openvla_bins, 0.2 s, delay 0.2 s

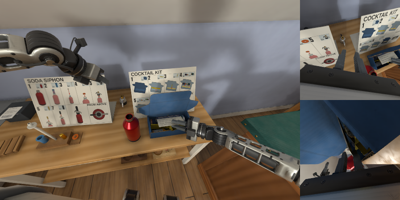R 132 129 547, -84 -14 52, 6 94 35, 18. L -207 -85 444, 21 19 96, 93 26 -26, 24. Base. Camera 569, 0 -70 -72

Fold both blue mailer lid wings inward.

131 129 126 116 131 126 41 138 133 131 119 135 143 80 128 128 128
